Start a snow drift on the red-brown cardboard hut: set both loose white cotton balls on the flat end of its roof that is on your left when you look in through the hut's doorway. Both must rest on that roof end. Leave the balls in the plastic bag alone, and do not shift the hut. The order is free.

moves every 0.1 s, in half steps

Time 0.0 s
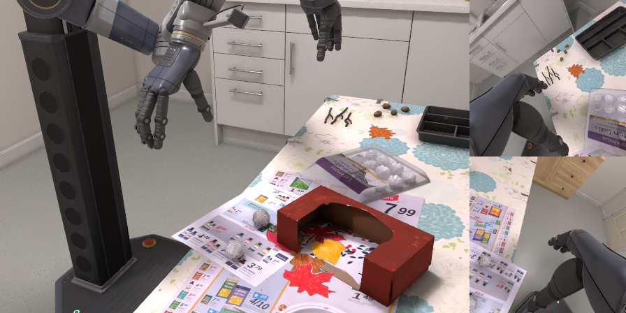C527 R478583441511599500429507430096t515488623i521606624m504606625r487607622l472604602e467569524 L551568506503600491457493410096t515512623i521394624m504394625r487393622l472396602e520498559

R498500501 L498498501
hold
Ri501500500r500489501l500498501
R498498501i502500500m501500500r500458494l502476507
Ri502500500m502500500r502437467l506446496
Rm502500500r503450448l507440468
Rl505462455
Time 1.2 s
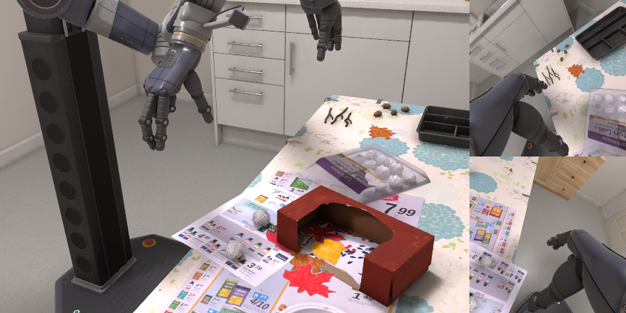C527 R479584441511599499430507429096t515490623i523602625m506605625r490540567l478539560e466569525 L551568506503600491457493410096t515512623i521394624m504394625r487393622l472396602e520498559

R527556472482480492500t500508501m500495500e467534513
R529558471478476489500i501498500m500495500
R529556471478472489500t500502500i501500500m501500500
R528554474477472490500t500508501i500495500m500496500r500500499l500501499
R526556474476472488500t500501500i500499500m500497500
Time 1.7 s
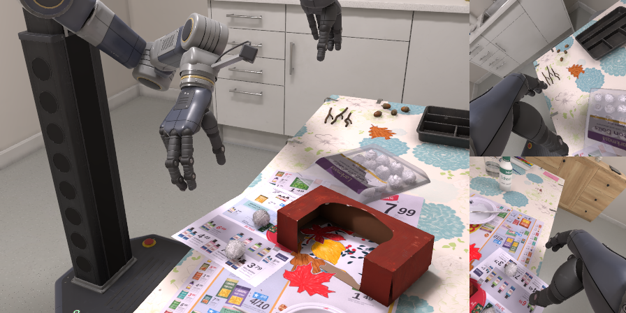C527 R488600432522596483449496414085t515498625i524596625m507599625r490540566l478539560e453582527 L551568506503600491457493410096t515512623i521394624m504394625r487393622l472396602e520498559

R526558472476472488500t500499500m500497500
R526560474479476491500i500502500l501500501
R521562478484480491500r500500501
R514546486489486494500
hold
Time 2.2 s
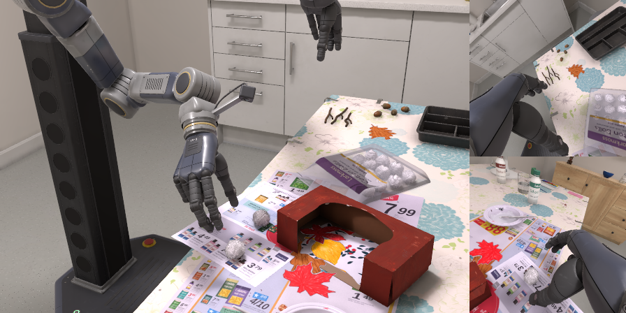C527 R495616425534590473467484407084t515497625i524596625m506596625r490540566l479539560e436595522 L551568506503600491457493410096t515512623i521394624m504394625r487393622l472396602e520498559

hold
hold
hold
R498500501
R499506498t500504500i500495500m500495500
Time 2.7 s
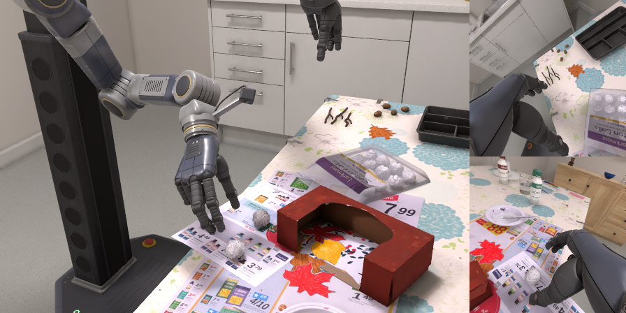C527 R495616425534590473468484407084t515497625i524596625m506596625r490540566l479539560e436595522 L551568506503600491457493410096t515512623i521394624m504394625r487393622l472396602e520498559

R504530494498500501500t500511500i500488500m500488500
R511554489t500511500i500489500m500488500
R512558487t500510500i500489500m500488500
R511548489499500498500t500510500i500488500m500488500
R506528493t500510500i500488500m500488500
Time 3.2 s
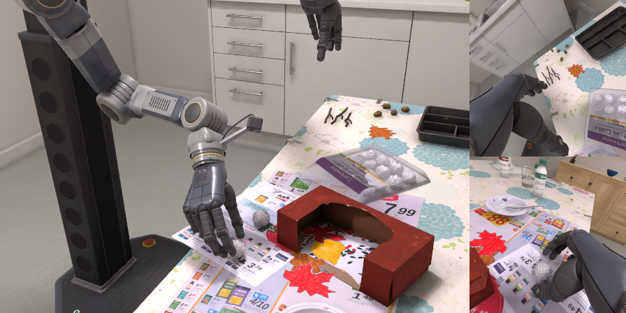C527 R498629422534590472467483407049t515513625i524577626m506577625r490540566l479539560e435596519 L551568506503600491457493410096t515512623i521394624m504394625r487393622l472396602e520498559

R503514497t500510500i500488500m500488500
R500504500t500510500m500490500
Rt500510500i500494500m500495500
Rt500501499
Rt500505499i500494499m500495499r500500498l500500498
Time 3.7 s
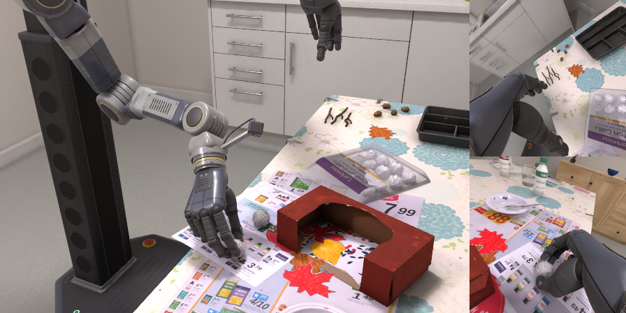C527 R498630422534590472467483407027t515524624i524566626m506566625r490540566l479539560e435597519 L551568506503600491457493410096t515512623i521394624m504394625r487393622l472396602e520498559

Rt501509498i499492499m500492498r500500497
Rt501511498i499493498r500500497l500500497
Rt501509498i499495499m500495499r500500497
Ri500496499m500496499r500500497l501500497
Rt500501500i500498500m500498500r500500497
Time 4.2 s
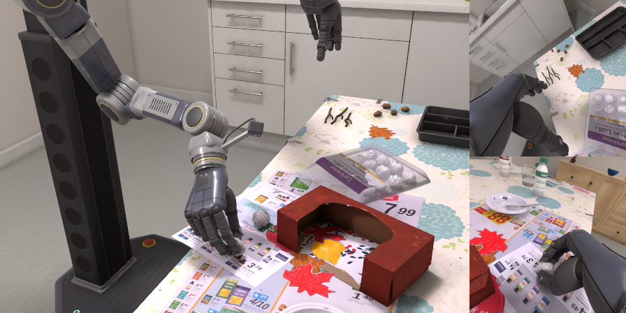C527 R498630422534590472467483407008t516534622i523557624m507558624r490540562l479540556e435597519 L551568506503600491457493410096t515512623i521394624m504394625r487393622l472396602e520498559

R497498503t499499500r500500497l500500498
Rt499498501i500500501r500501498l500501498
hold
Rt500499501m500500501r499501501l500500501
Rr499500502
R496484501m500499500r500500503l500499503
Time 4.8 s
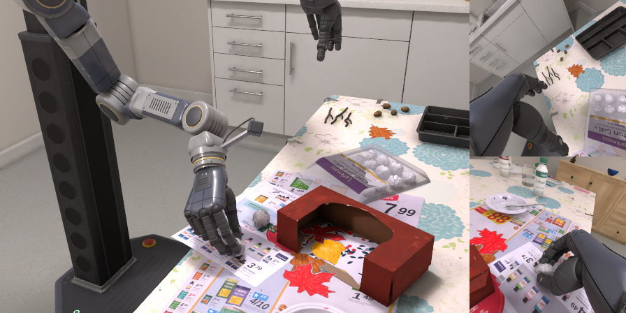C527 R498630422534590472467483407013t515530624i523558625m507558625r490541561l479540555e435597519 L551568506503600491457493410096t515512623i521394624m504394625r487393622l472396602e520498559

R495458504i500499500
R504436511500496500500r500500502
R518422519500492500500r500500502l500500501
R538426526499490498500
R558442533499486498500l500500501
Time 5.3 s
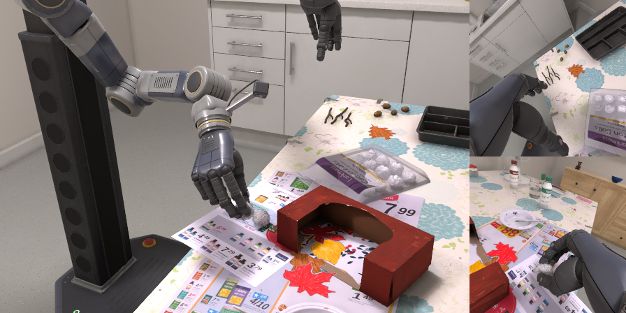C527 R504612427536589474473483405012t515530624i523557625m507558625r490541564l478539557e440593522 L551568506503600491457493410096t515512623i521394624m504394625r487393622l472396602e520498559

R575460537497482499500
R582470538497480497500r500500501
R584476537499480496500
R584480537499482498500l501500501
R576490534499484498500
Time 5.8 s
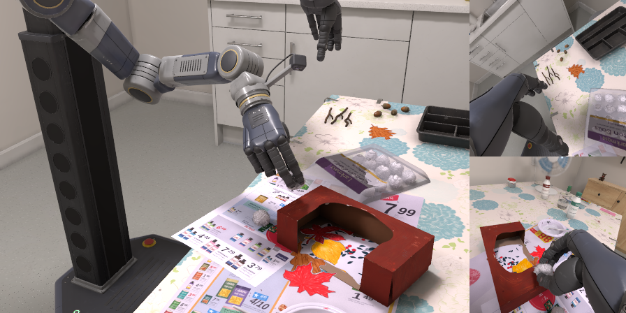C527 R528605437542589480491482402012t515530624i523557625m507558625r490541565l479539558e450587524 L551568506503600491457493410096t515512623i521394624m504394625r487393622l472396602e520498559

R561504527499488496500
R537508517499492498500
R514504507
hold
hold
R498502501
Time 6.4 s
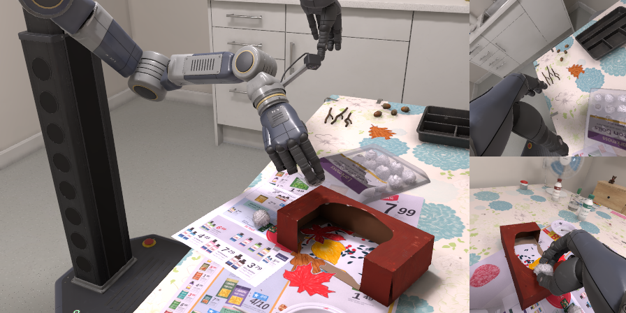C527 R535606440543588481495482402012t515530624i523557625m507558625r490541565l479539559e453585523 L551568506503600491457493410096t515512623i521394624m504394625r487393622l472396602e520498559

R503516503499500498500
R507530506
R504528505
R501518502
R498508501
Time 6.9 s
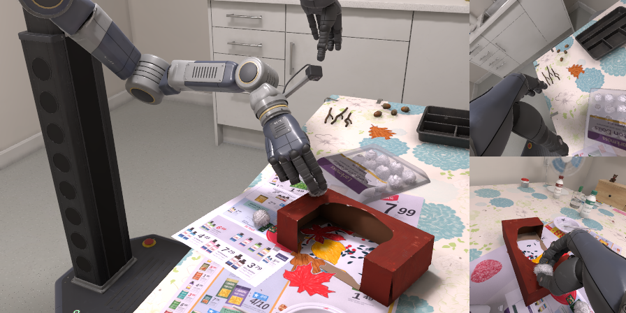C527 R537612441544588481495481402012t515530624i523557625m507558625r490541565l479539559e451586522 L551568506503600491457493410096t515512623i521394624m504394625r487393622l472396602e520498559

hold
hold
hold
R498498501502500499500t500499500i501501500m500501500
Rt500495500i501508501m500508501
Rt500490500i500516500m500515500r500500501l500500501
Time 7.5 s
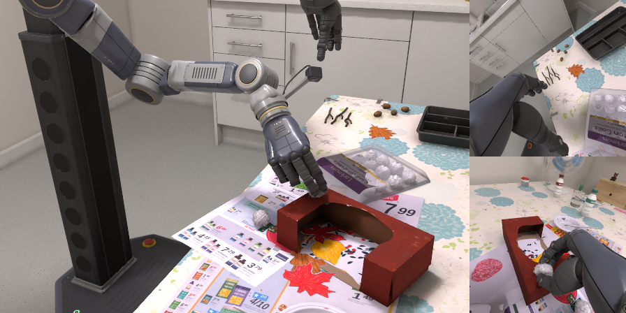C527 R537613441544588482495482402017t515528624i524559626m507560625r490541565l479539559e451586522 L551568506503600491457493410096t515512623i521394624m504394625r487393622l472396602e520498559

R498498501t500490500i500516500m500516500
hold
Rt500496500
hold
R494492502t500495500i500504500m500504500
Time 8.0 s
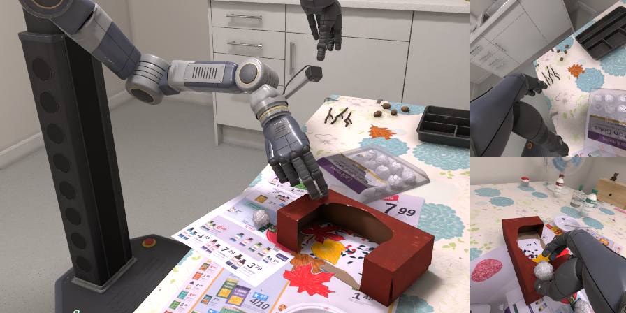C527 R537612441544588482495482402043t515518624i524575626m507576625r490541566l479539560e451586522 L551568506503600491457493410096t515512623i521394624m504394625r487393622l472396602e520498559

R486474503t500488500i500513500m500512500
R471464507t500480500i500520500m500519500
R448472515501502502500
R428486518501502504500
R419500519501504504500e442524517
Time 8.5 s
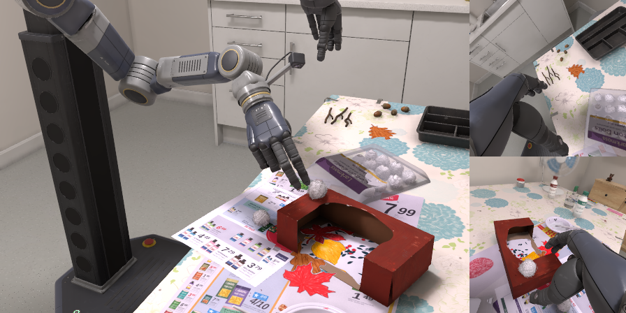C527 R526606444543588482494483402083t515498624i524596626m507595625r490541566l479539560e445589526 L551568506503600491457493410096t515512623i521394624m504394625r487393622l472396602e520498559

R417512518501504504500e435528509
R419522518501504504500e426532499 L498500501
R432530514501504504500
R457538506501504504500
R479536502
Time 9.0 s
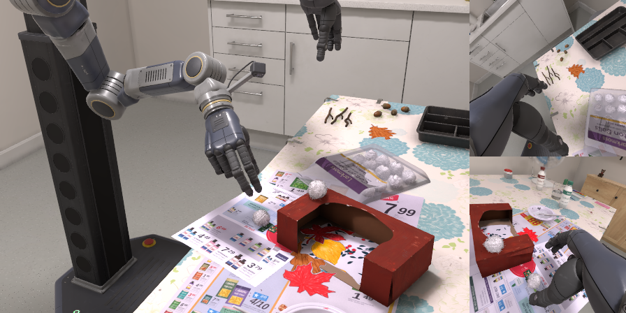C527 R507613448540590481491483402084t515497624i524596626m507596625r490541566l479539560e426597525 L551568506503600491457493410096t515512623i521394624m504394625r487393622l472396602e520498559

R494520500
hold
R498500501
hold
R500510500t500507500i500495500m500493500
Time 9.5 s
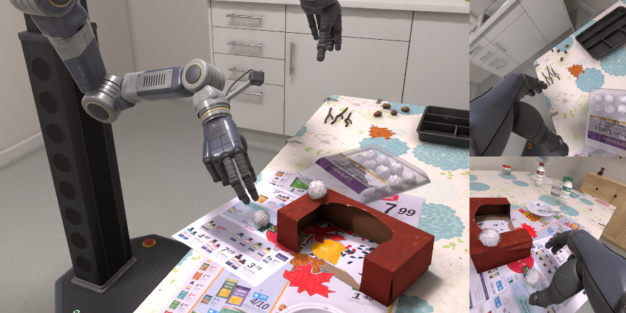C527 R507616448539590481491484402084t515497624i524596626m507596625r490541566l479539560e424597524 L551568506503600491457493410096t515512623i521394624m504394625r487393622l472396602e520498559

R507536497500502500500t500512500i500489500m500488500
R513556495t500512500i500489500m500488500
R514556492t500512500i500490500m500488500
R510542494t500511500i500489500m500488500
R506524498499500498500t500510500i500489500m500488500
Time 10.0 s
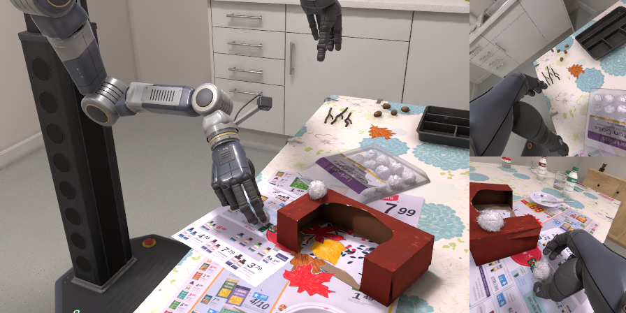C527 R510629446539590481490484402046t515516624i524578626m507576625r490541566l479539560e425598522 L551568506503600491457493410096t515512623i521394624m504394625r487393622l472396602e520498559

R502512499t500509500i500488500m500488500
Rt500509500i500488500m500495500
R498500501t500510500i500493500m500494500
Rt500500499i499497499m500497499
Rt500504499i499495499m499493499r500500499l500500499
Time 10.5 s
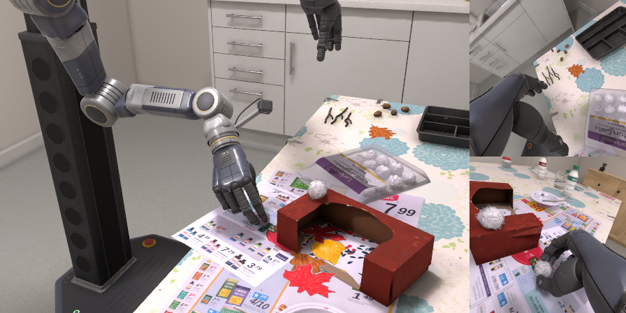C527 R511630446540590481490483402025t515526624i524565625m507565625r490541566l479539560e424599521 L551568506503600491457493410096t515512623i521394624m504394625r487393622l472396602e520498559

Rt501509498i499493498m499492498r500500497l500500497
Rt501511498i500493499l501500497
R498496501t501507498i500496499m500496499r500500497
R498476501t500502500i500498500r500500497l501501498
R497450499t499499500m500499500l500500498
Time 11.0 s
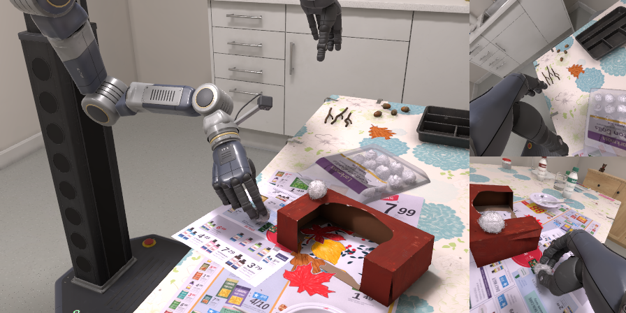C527 R511626446540590481490483402010t516534623i523558624m506558624r490541561l479540556e425598522 L551568506503600491457493410096t515512623i521394624m504394625r487393622l472396602e520498559

R509430490499494498500t499498501i500500501m500500501r500500497l500500498
R526420479499488498500r499501498l500501498
R543424468499486498500t500499501r499501500l500501500
R555436459499486496500m500499500l500500501
R555458459499486496500i500499500r500500502l500499502
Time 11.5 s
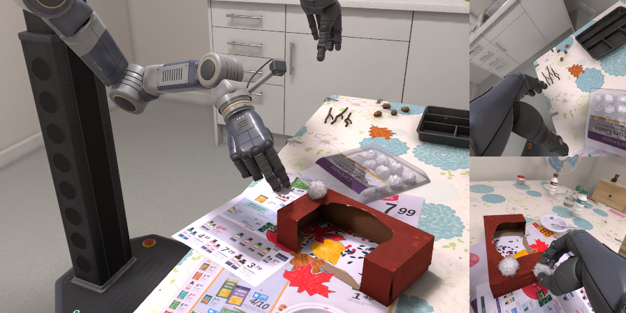C527 R521607438543589485501483401013t515531624i523559625m506558625r490541560l479540555e441592523 L551568506503600491457493410096t515512623i521394624m504394625r487393622l472396602e520498559

R546480464499490496500r500500502l500499502
R526492479499494496500m500499500r500500503
R507498495l501500502
hold
hold
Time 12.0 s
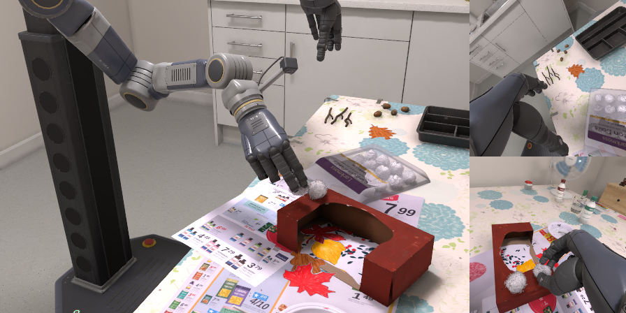C527 R526606434545588486504483402012t515531624i523558625m506558625r490541564l479540558e448589520 L551568506503600491457493410096t515512623i521394624m504394625r487393622l472396602e520498559

Rr500499501
hold
Rl500500501
R498502501
hold
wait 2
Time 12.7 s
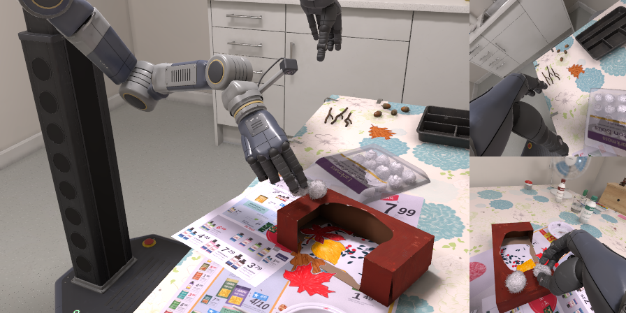C527 R526606434545588486504483402012t515531624i523558625m506558625r490540565l479540559e448590520 L551568506503600491457493410096t515512623i521394624m504394625r487393622l472396602e520498559

R502516499498500501500
R507530495
R505528496
R499518498
R498508501
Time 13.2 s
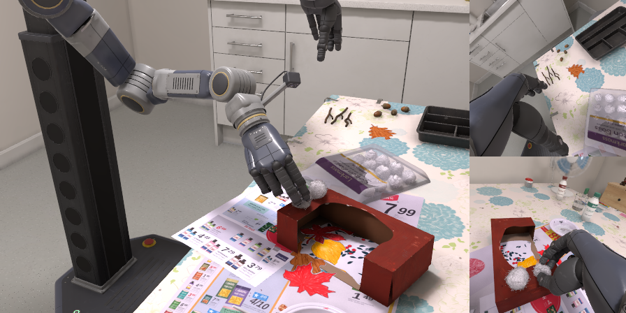C527 R528613433545588486504482402012t515531624i523558625m506558625r490540565l479540559e447591519 L551568506503600491457493410096t515512623i521394624m504394625r487393622l472396602e520498559

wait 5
R497496499
hold
hold
hold
R498498501t500499500i500501500m500501500
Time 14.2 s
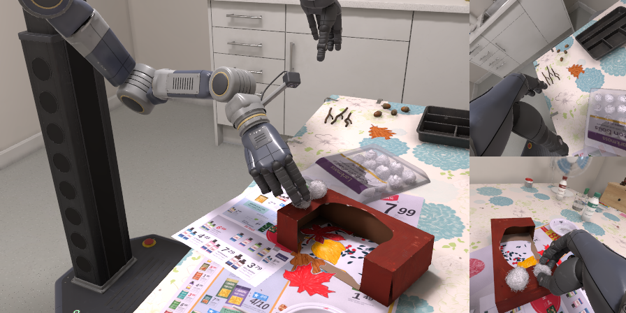C527 R528612433545588486504482402013t515531624i523558625m506558625r490540565l479540559e447591519 L551568506503600491457493410096t515512623i521394624m504394625r487393622l472396602e520498559

Rt500494501i501508501m501508501r500500501
Rt500489500i500515500m500515500l500499501
Rt500489500i500515500m500516500r500500501
hold
hold
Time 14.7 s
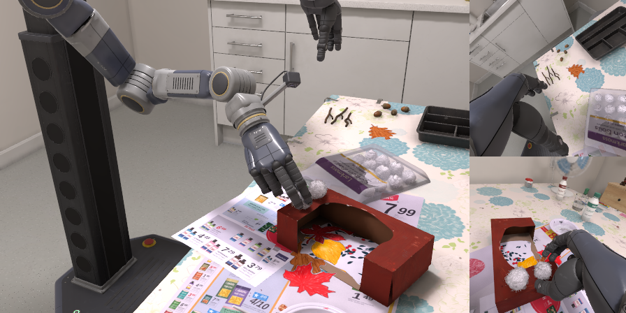C527 R528612433545588486504482402042t515519624i524575626m506575625r490540566l478539559e447591519 L551568506503600491457493410096t515512623i521394624m504394625r487393622l472396602e520498559

R498494501t500501500i500499500m500499500
R494476502t500494500i500506500m500506500e512488508
R487454505t500485500i500515500m500515500
R474438510t500481500i500519500m500518500
R458432515501500502500
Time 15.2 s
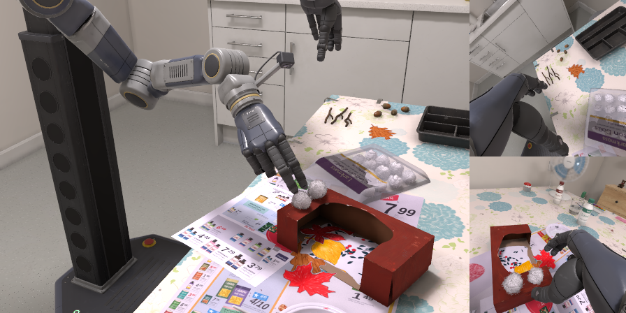C527 R524601434544588486504482402074t515503625i524592626m506591626r490540566l478539559e448589521 L551568506503600491457493410096t515512623i521394624m504394625r487393622l472396602e520498559

R444438516
R437448521t500498500
R438458518
R450470516
R471484509
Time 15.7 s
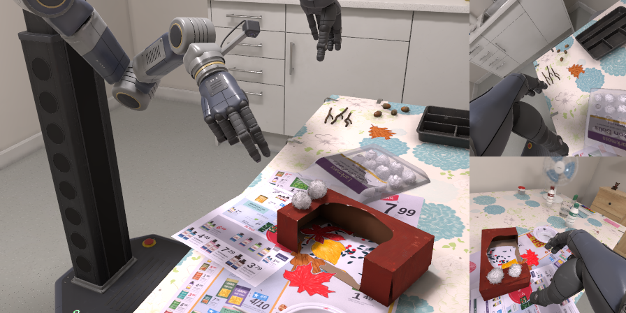C527 R509590439544589486504482402081t515499625i524595626m506594625r490540566l478539559e443591524 L551568506503600491457493410096t515512623i521394624m504394625r487393622l472396602e520498559

hold
hold
hold
hold
hold
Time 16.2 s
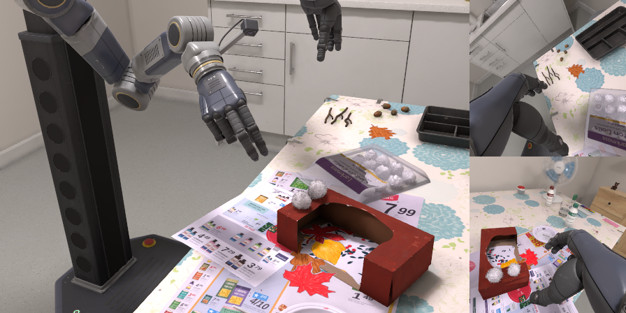C527 R509590439544589486504482402080t515499625i524595626m506594625r490540566l478539559e442591525 L551568506503600491457493410096t515512623i521394624m504394625r487393622l472396602e520498559

hold
hold
hold
hold
hold
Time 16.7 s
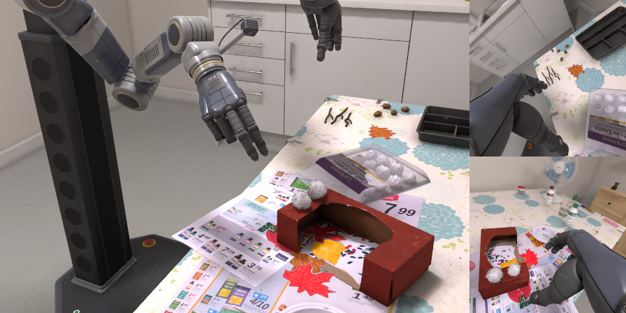C527 R509590439544589486504482402080t515499625i524595626m506594625r490540566l478539559e442591525 L551568506503600491457493410096t515512623i521394624m504394625r487393622l472396602e520498559

done
